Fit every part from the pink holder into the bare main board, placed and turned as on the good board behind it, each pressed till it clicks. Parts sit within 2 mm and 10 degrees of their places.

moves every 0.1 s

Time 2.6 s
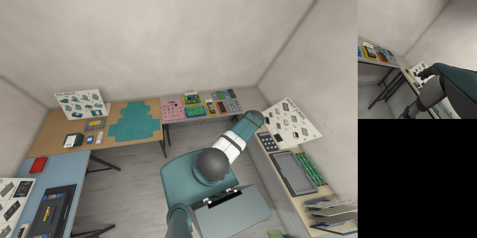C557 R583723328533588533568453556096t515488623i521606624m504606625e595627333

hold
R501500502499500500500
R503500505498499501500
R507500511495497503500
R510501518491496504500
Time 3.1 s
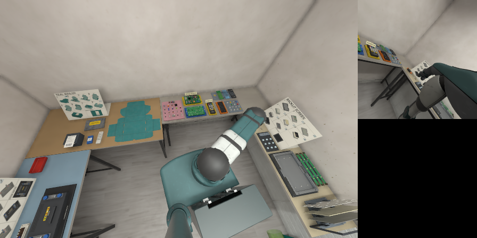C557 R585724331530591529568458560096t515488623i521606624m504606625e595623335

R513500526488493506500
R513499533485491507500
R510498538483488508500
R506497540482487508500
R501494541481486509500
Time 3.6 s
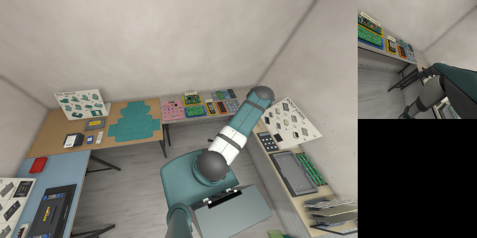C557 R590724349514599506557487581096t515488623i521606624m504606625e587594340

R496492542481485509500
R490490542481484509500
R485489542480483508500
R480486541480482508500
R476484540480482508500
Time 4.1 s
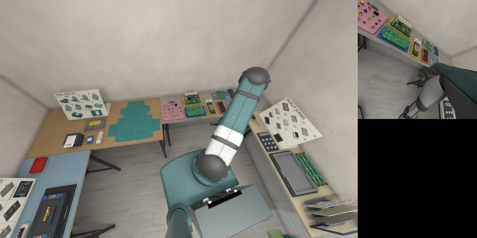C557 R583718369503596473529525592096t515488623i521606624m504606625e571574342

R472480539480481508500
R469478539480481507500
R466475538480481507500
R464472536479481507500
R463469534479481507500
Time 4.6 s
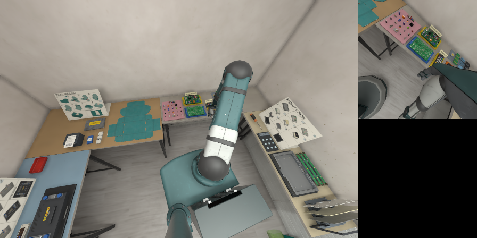C557 R568705386506583444495556583096t515488623i521606624m504606625e556571347

R462466533479482506500
R462464531479482506500
R463462530479483505500
R468464526481485505500
R475469522484488504500
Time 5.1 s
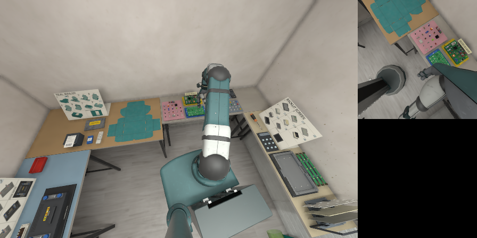C557 R549684402521559422466579551096t515488623i521606624m504606625e542582356

R483478516488492503500
R489486509492495502500
R495494504495498501500
R499499501
hold
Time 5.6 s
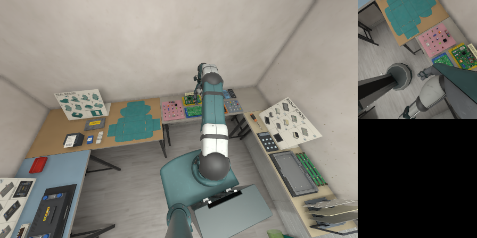C557 R543677407526549417460584537096t515488623i521606624m504606625e539592360

hold
hold
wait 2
R500503500
R500508500e500507500
R500513500e500513500
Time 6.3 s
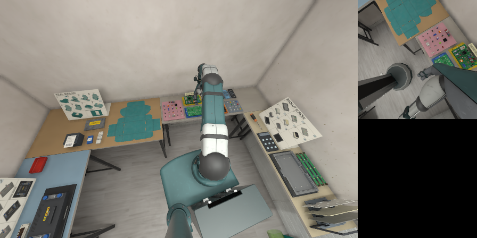C557 R544678407526549417460584537096t515488623i521606624m504606625e539593360

R500517500e500517500
R500521500e500520500
R500524500e500522500
R500522500e500521500
R500519500e500519500
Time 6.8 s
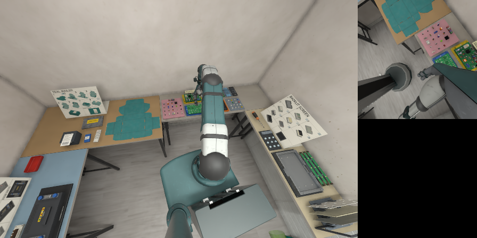C557 R544679407526549417460584537096t515488623i521606624m504606625e539594360

R500519500e500519500
R500519500e500519500
R500518500e500518500
R500517500e500517500
R500516500e500517500
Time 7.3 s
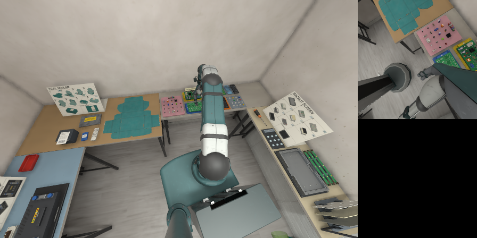C557 R544679407526549417460584537096t515488623i521606624m504606625e539594360

R500517500e500518500
R500518500e500518500
R500517500e500517500
R500517500e500517500
R500517500e500517500
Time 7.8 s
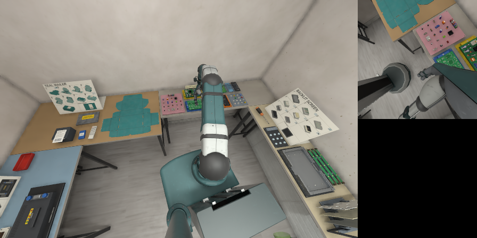C557 R544679407526549417460584537096t515488623i521606624m504606625e539594360

R500518500e500517500
R500516500e500516500
R500516500e500516499
R500517500e500517499
R500518500e500518500
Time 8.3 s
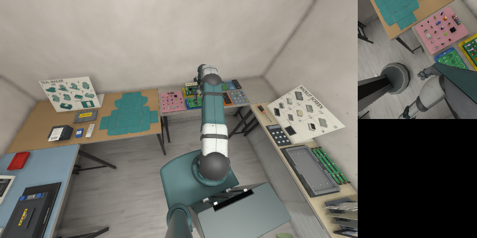C557 R544679407526549417460584537096t515488623i521606624m504606625e539594360

R500517500e500517500
R500516500e500516499
R500516499e500517499
R500520499e500520500
R500522500e500522500
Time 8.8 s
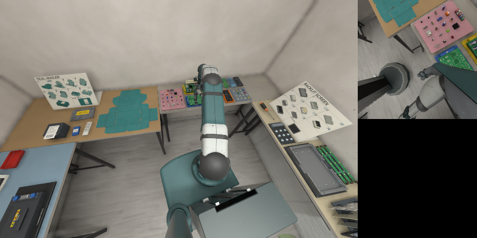C557 R544678407526549417460584537096t515488623i521606624m504606625e539593360

R500521501e500521500
R500517500e500518500
R500513500e500515499
R500507500e500510499
hold
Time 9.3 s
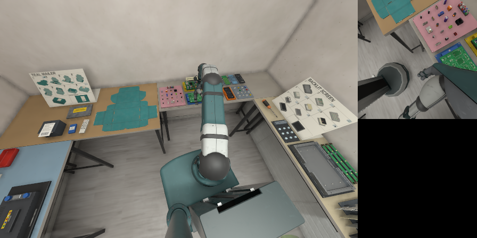C557 R544677407526549417460584537096t515488623i521606624m504606625e539592360

hold
hold
hold
hold
R498503502502498500500
R495505505505496501500
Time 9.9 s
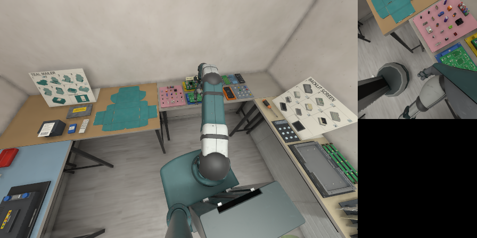C557 R543677407527550418459583538096t515488623i521606624m504606625e538592360

R491508511509493501500
R489510517514490502500
R485513524519487502500
R483515530523484502500
R482515535526483502500
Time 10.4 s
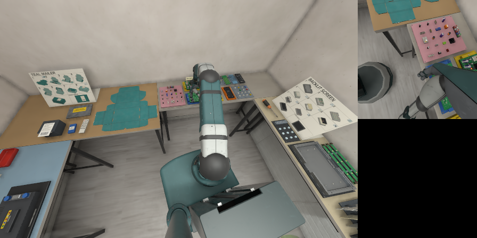C557 R537684419539571441448570550096t515488623i521606624m504606625e534587358

R481513537527482501500
R480509538527482500500
R479507538527482499500
R477503537527483498500
R475501535528483498500
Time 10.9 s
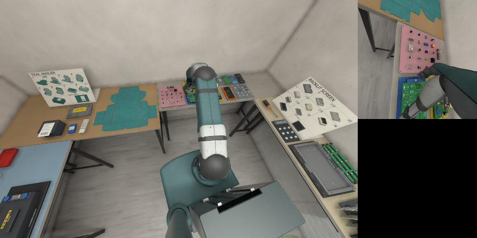C557 R527689441550586495430544557096t515488623i521606624m504606625e527582356

R472498531527483497500
R470496526526483496500
R472495519522485496500
R475496513518488496500
R482498507512492497500
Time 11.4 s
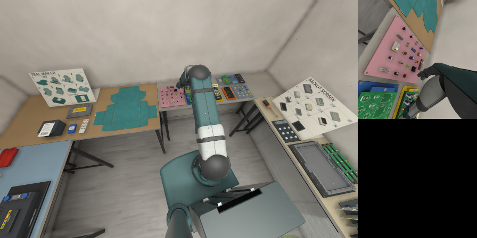C557 R513687455550575543418526551096t515488623i521606624m504606625e521580355

R488499503507495498500
R494499501504498499500
hold
R499500500500500500500
hold
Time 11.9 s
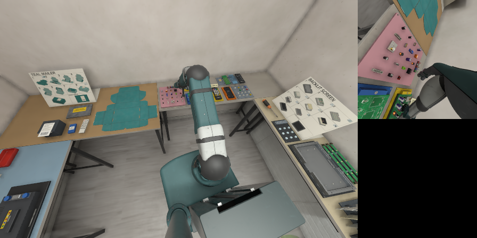C557 R510686456549571550416524548096t515488623i521606624m504606625e520580355

hold
R501501500501501501500
R502501500503503503500
R505502500506505506500
R508502501509508508500
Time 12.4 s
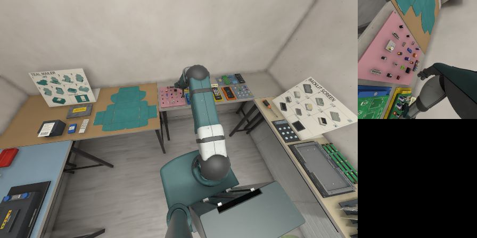C557 R511687456548571551417518553096t515488623i521606624m504606625e520580355

R511503500511510511500
R513503499513511514500
R514501497515512516500
R514499496516511517500
R515498495516510517500
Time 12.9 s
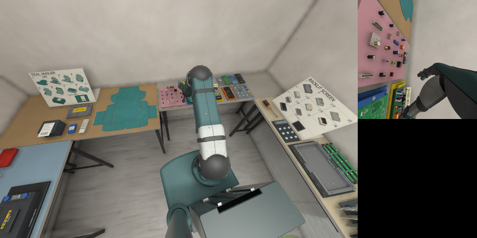C557 R517687456541569559429483569096t515488623i521606624m504606625e524581356

R515498494516509517500
R512498493514507514500
R510498493511505511500
R507497495508503508500
R505499497505502505500
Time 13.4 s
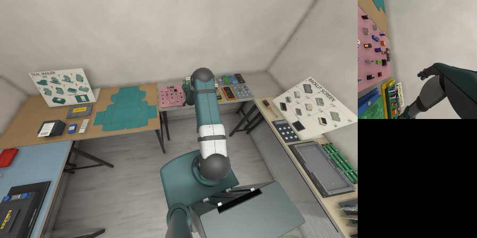C557 R522686453532564570446452569096t515488623i521606624m504606625e527585357

hold
hold
R500499500500500500500
hold
R500500500
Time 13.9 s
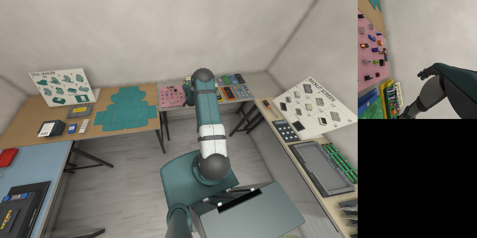C557 R523686453532563571447449568096t515488623i521606624m504606625e527585358

hold
Ri501500500m501500500
Ri502500500
Rm502500500
Ri502500500
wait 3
R495499500498500502500t500505501i500493501m500494500
R488499499495499505500t500511501i500485501m500488500
R476499497491499509500t500513501i500486501m500488500
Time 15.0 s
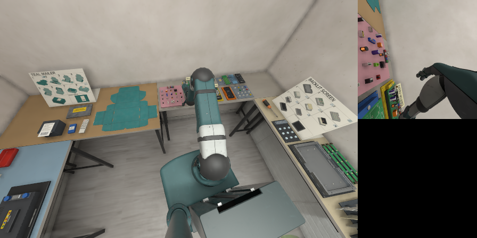C557 R521686452530565570448450569096t515490624i524601625m506603625e526584357

R464498495487499513500t500513500i500489500m500488500
R452497493481500517500t500512500i500489500m500488500
R443498490477501520500t500513500i500489500m500488500
R438500488474503520500t500513500i500489500m500488500
R437505485473505518500t500512500i500488500m500488500
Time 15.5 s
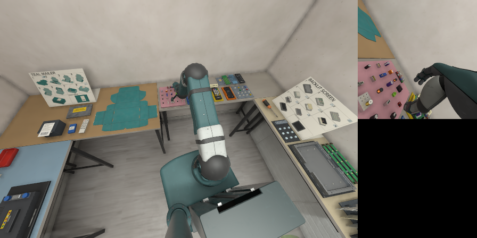C557 R494686447505591541464464586054t515512624i524580626m506582625e516576352

R440513483474506516500t500510500i500488500m500488500
R445521483477507513500t500509500i500487500m500488500
R455528485481507509500t500509500i500494500m500488500
R466532487485505506500t500510500i500494500m500495500
R479532491491503503500t500503500m500495500
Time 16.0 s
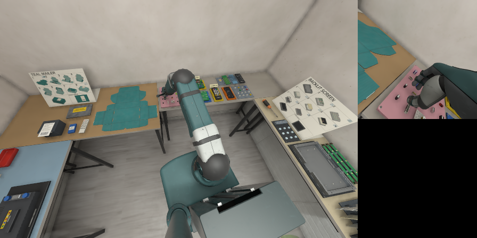C557 R468698438487599503479494598024t515527625i524565626m506565625e505584352

R490528495496502502500t500504500
R496521498t500502499i500497499m500497499
R499514500t501510497i499495498m500495498
R500508500t500501500i500500499m501500500
Ri500502501m500501501
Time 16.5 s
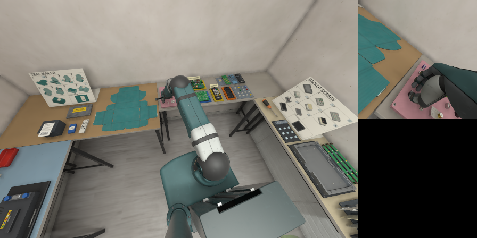C557 R465709437486599500481497598011t516534623i523560624m506561624e503592354

Rm500502501
Ri500501501
R500500500
R500504500
R499508500
R499509500
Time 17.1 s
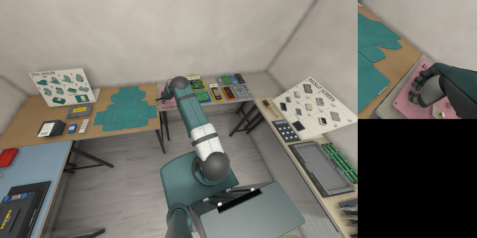C557 R465711437486599500481497598017t515531624i524563626m506563625e503594355

R500507500
R500505500
R500504500
hold
hold
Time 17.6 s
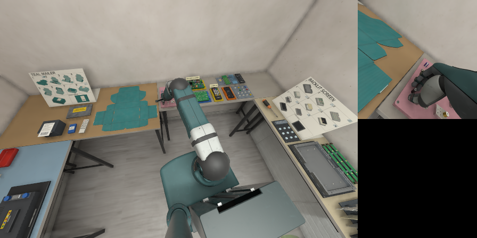C557 R465713436486599500481497598017t515531624i524563626m506563625e502596355

hold
Rt500505500i500494500m500495500
hold
Rt500505500i500493500m500495500
Rt500505500i500493499m500495500
Rt500505500i500493499m500495500
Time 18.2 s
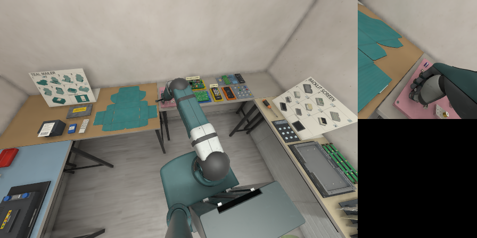C557 R465713437486599500481497598005t515536624i524555626m506557625e502596355

Rt500505500m500495500
Rt500502499i500499500m500499499
Rt500506497i499498499m500498498
Rt500507497
Rt501508498i499496499m500495498
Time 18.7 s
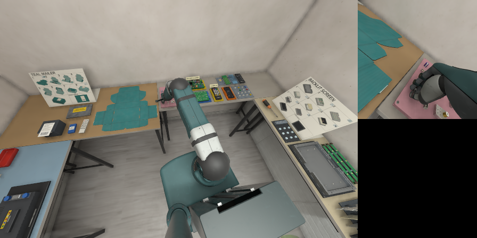C557 R465713437486599500481497598001t515538624i524553625m506556625e502596355

hold
R500498500
R500497500
R500496500
R500492500
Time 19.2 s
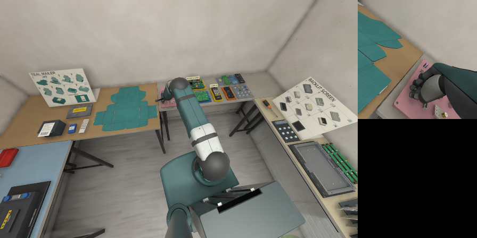C557 R465712437486599500481497598001t516538625i524552626m507555626e502595355

R500486500
R499477499
R495466497499499500500
R487459493499497499500
R476456487500495499500
